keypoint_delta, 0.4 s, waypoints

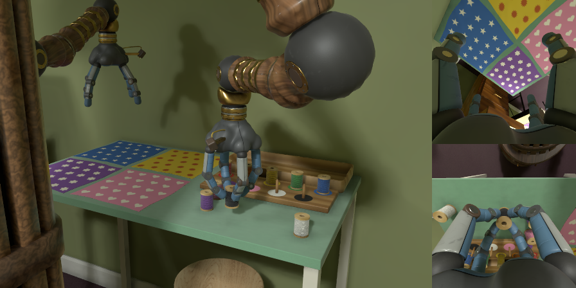R 41 372 919, 0 100 0, -30 0 95, 28, tips 0 -24 177, 24 0 178, 0 24 178, -24 -1 178. L -355 216 1371, 0 100 0, 89 0 -45, 195, tips 0 110 179, 110 0 179, 0 -110 179, -110 0 179. Base. Camera 1232, 0 27 96, 100 0 0

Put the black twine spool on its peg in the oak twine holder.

R534467520496499513505499485t500509495i483500491m500485492r517501491 L500500500500499500500499500 B500500500
